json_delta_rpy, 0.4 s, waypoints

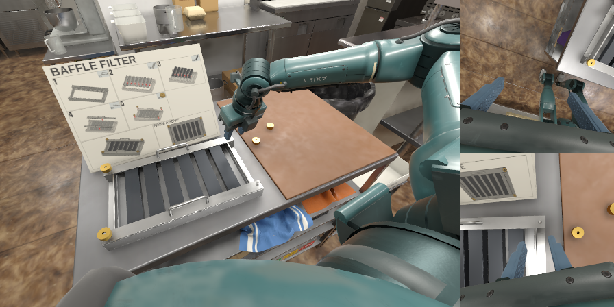R 491 -281 99, 35 2 -94, 6 -100 0, 38. L 337 278 239, 0 1 -100, 0 -100 -1, 110. Base. Head -30 46. Camera 99 -40 489, 60 -35 -72, -50 -87 0

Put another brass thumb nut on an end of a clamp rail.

{"right": {"position": {"x": 41.5, "y": -157.5, "z": -17.2}, "rotation": {"roll": -0.2, "pitch": 0.2, "yaw": -2.9}}, "left": {"position": {"x": 0.1, "y": -0.2, "z": 0.2}}}
